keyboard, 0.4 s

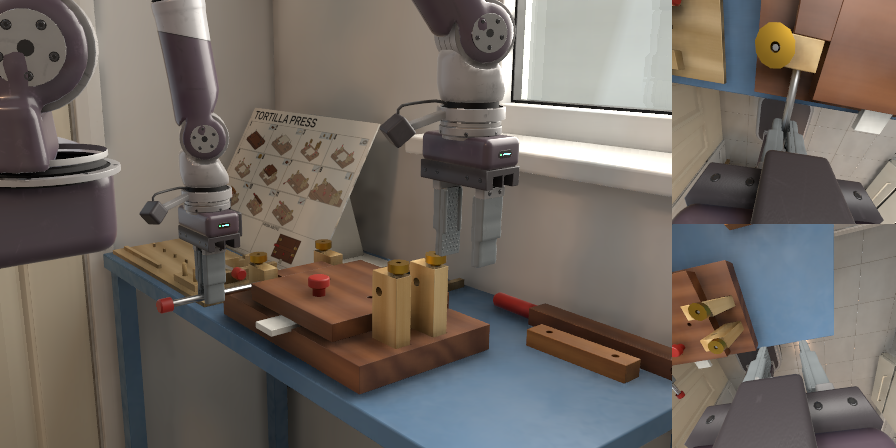R 137 219 775, 0 100 0, 59 1 -81, 42. L -180 350 1019, 0 100 0, 59 0 -81, 9. Base. Camera 409, 0 24 97, 100 1 0

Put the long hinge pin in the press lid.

L> d9 w6 x9
